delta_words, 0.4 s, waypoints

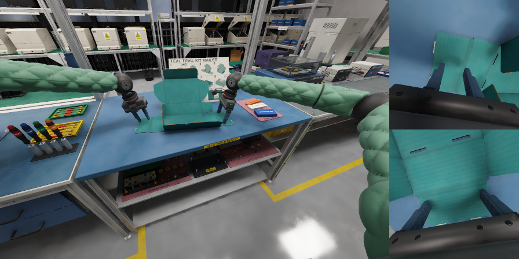R 162 440 684, -20 98 -3, -14 0 99, 104. L -281 419 624, 20 97 10, 96 -22 15, 40. Base. Head -8 38. Camera 456, 0 62 78, 100 0 0

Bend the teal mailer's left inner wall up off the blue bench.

R down 10 tipaway 0 open 1 L left 30 down 12 near 13 tipnear 5 cw 1 tipleft 7 B500500500
